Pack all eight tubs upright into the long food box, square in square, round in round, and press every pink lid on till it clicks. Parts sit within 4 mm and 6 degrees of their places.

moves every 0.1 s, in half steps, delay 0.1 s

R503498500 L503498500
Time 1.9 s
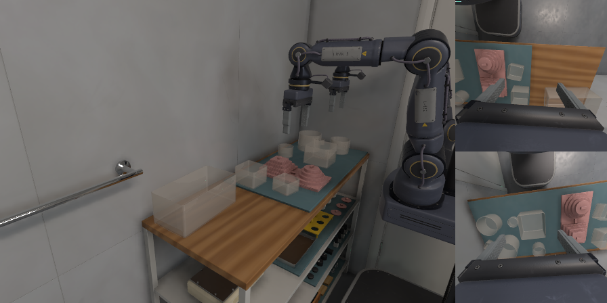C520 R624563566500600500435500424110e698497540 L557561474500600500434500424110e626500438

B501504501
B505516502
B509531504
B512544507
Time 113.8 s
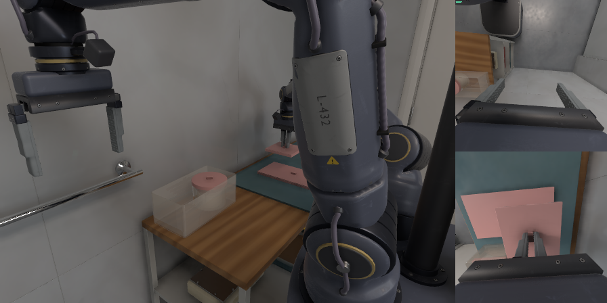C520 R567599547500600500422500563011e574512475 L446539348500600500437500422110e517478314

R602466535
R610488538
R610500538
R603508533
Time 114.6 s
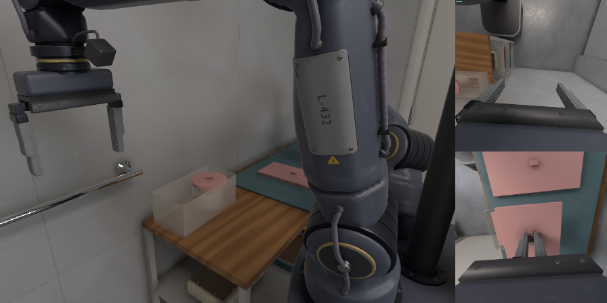C520 R605596561499600500423500563011e594518485 L446539348500600500437500422110e517478314

R508502500
hold
hold
R509494486
R518492475504500502500
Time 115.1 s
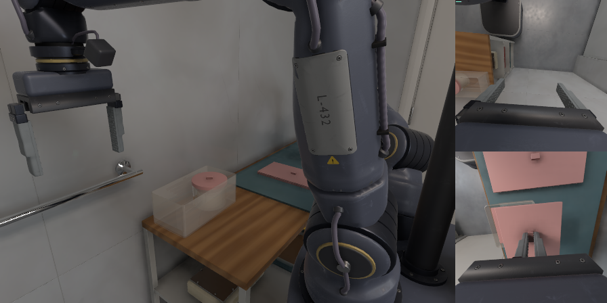C520 R607597561500600500423500564011e596519486 L446539348500600500437500422110e517478314

R529498460508500500500
R533508454510500502500e499446466
R530516456508500500500
R523520469506500500500
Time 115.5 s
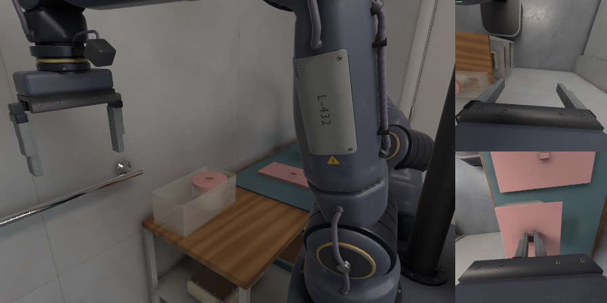C520 R612597555499600505423496564011e596510480 L446539348500600500437500422110e517478314

R511522485
R504520496
R501514501
R500504506
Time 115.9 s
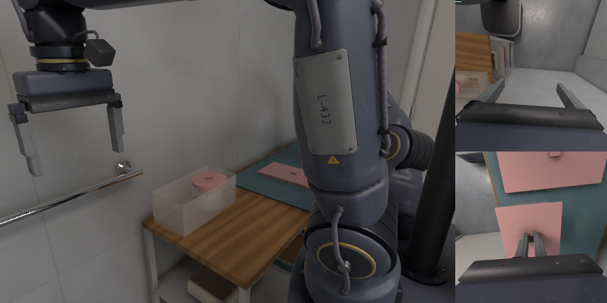C520 R615602551499600508423495563011e597508479 L446539348500600500437500422110e517478314

R500498508
R500498508
R500502506497500500500
R500506503492500500500
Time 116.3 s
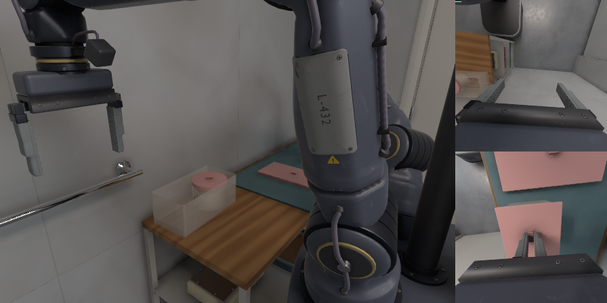C520 R615603553499600507423495563011e597510480 L446539348500600500437500422110e517478314

R500508500489500499500
R501508499492500500500
R501510499
R501514499
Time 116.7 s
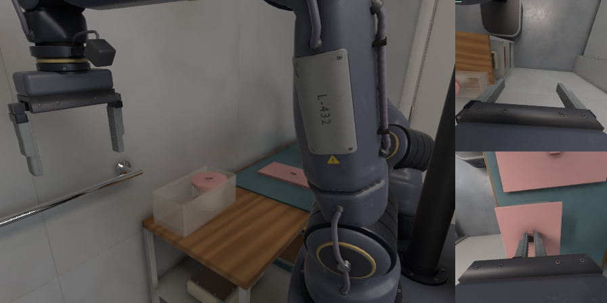C520 R615604553500600501423499564011e597514483 L446539348500600500437500422110e517478314

R501516499500500500500
R500520497
hold
hold
